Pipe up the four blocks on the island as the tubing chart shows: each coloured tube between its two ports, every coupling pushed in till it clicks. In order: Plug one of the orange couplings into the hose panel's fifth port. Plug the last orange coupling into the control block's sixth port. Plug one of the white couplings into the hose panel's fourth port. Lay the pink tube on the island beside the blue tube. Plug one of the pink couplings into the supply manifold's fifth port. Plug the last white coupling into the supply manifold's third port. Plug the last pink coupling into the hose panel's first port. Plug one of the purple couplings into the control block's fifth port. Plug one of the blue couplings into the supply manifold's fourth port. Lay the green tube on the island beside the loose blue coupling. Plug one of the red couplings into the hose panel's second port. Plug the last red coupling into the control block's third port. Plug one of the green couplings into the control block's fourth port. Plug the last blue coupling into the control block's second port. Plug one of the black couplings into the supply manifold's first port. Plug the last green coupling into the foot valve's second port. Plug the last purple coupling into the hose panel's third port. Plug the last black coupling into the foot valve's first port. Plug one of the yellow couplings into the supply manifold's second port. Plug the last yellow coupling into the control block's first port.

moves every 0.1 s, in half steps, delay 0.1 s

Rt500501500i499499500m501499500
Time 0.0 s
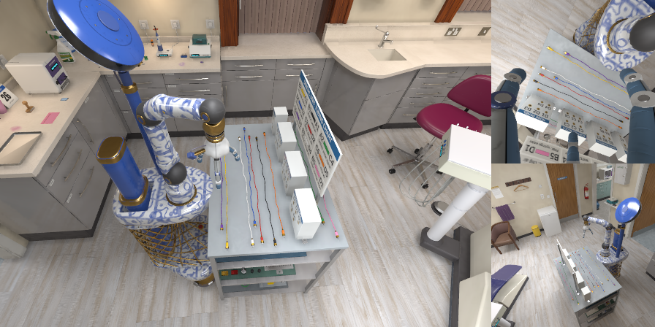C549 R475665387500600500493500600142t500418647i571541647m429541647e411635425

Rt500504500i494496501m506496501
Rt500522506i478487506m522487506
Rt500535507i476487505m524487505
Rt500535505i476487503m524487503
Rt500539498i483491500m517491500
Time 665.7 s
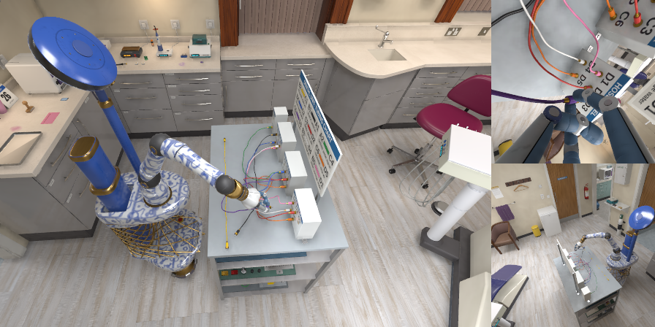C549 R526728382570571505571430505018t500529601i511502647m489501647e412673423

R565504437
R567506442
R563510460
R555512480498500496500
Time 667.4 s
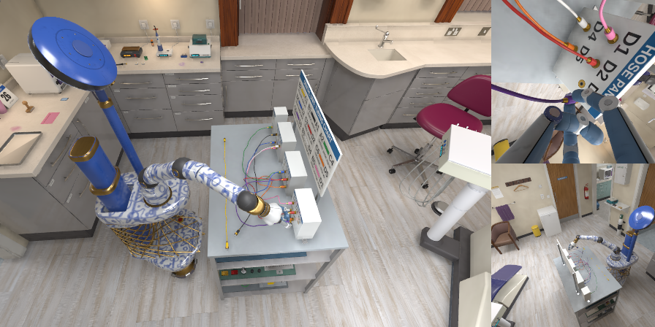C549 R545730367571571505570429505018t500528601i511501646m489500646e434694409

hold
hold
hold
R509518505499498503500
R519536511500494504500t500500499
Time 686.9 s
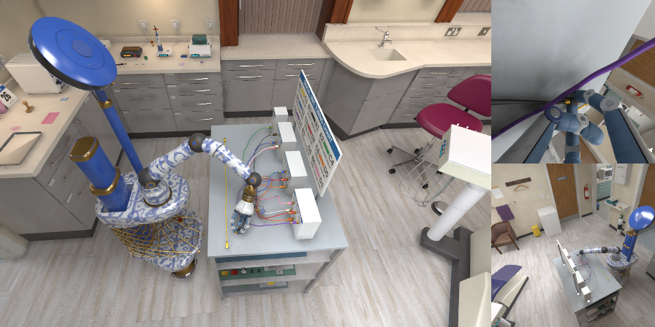C549 R492763372472570435472429436019t500529601i511504646m488505647e442699452

R496470500e483472479
R480456505
R458462514t500500501i485498493
R445474525500498500500m516498493
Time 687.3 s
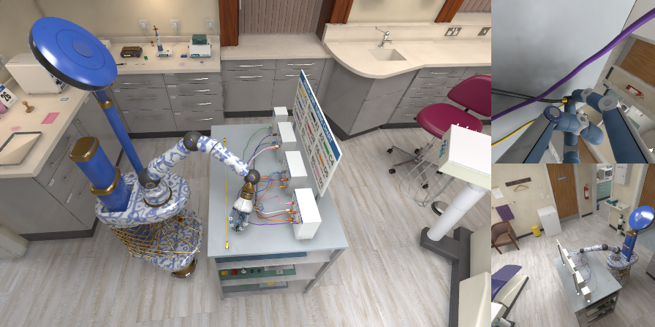C549 R489757373473571435472429435018t500528601i510500646m488501646e439694450

R443482533500496500500
R450486547499490498500t500500499
R461488561498482496500
R473492576497478495500
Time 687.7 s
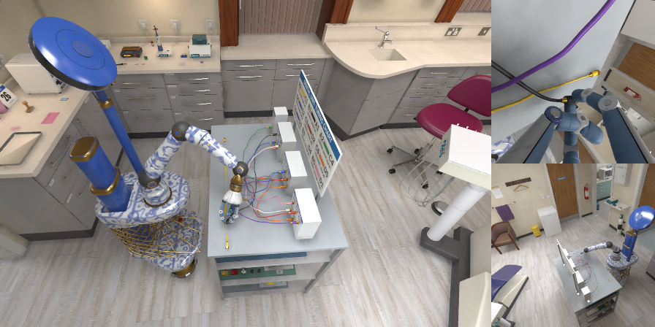C549 R477753383480571432476430433018t500529601i511500646m489501647e422681458

R483496580499478494500
R489496581499476494500
R489496581499476494500
R489496581499476494500
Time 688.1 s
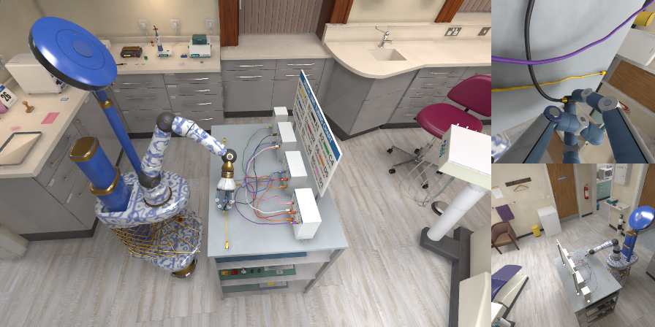C549 R475752398494571430484430431018t500529601i510500646m489501647e410675462

R491496580499476494500
R491494582499476494500
R493494581501476493500
R495494580501476493500
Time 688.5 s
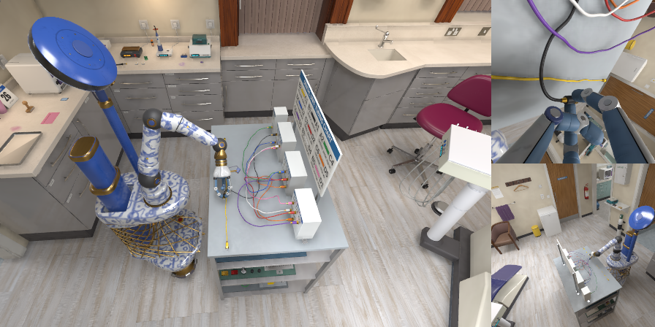C549 R473751416511570429493430429018t500528601i510500646m489501647e396670461

R495494580502476495500
R497494580502476495500
R500492580501476493500
R502492581501476493500
